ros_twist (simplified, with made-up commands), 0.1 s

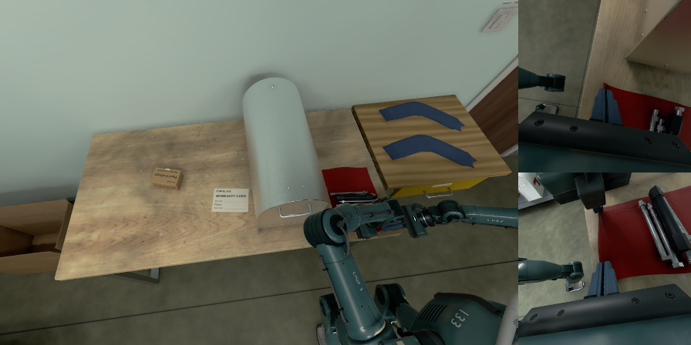R 395 -31 824, 5 74 -67, 100 -6 1, 2. L 412 129 824, 3 46 -89, 100 -4 1, 2. Base. Camera 206 471 1728, 48 -6 -87, -15 -99 -1

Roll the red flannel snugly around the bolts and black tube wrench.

right_twist: {linear: {x: -0.153, y: 0.005, z: 0.000}, angular: {x: 0.00, y: 0.00, z: 0.00}}
right_gripper: {position: 0.000}
left_twist: {linear: {x: -0.154, y: 0.007, z: 0.001}, angular: {x: 0.00, y: 0.00, z: 0.00}}
left_gripper: {position: 0.000}
cmd_vel: {linear: {x: 0.000, y: 0.000}, angular: {z: 0.00}}
